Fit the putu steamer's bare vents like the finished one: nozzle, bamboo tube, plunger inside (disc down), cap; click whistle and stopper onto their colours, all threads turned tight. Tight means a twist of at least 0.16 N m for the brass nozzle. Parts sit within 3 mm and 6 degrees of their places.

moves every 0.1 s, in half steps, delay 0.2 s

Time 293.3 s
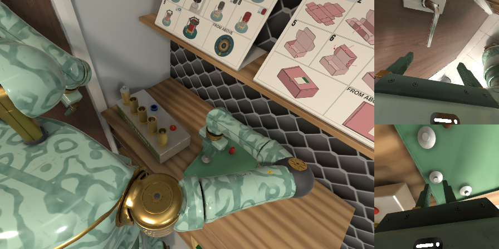C550 R538677360500600500569501427031e571603298 L396626377438575524560565453110e373540367

hold
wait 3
R500516500
R497532500
R497538500
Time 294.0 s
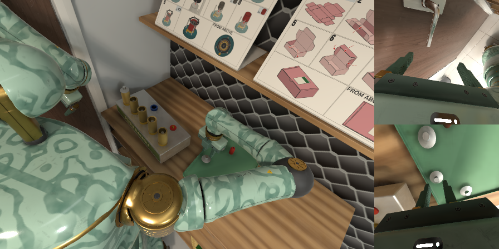C550 R538678360500600501569501427031e571604298 L396626377438575524560565453110e373540367

R500534500
R501526498
R500516497
R498508499
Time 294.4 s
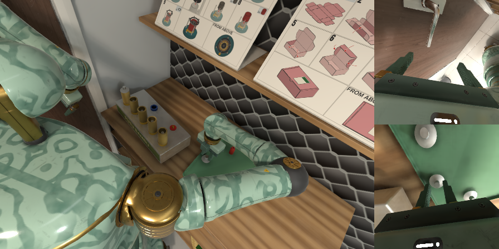C550 R538686361500600500569500427031e570607300 L396626377438575524560565453110e373540367

hold
hold
hold
R500498500500500500470
hold
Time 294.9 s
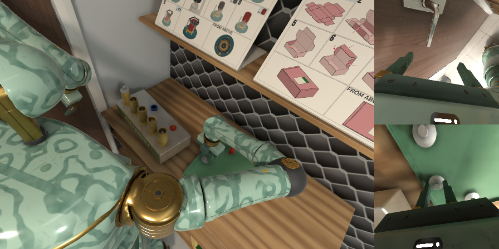C550 R538687360500600500569501427031e570608300 L396626377438575524560565453110e373540367

hold
hold
R498486499
R497464500
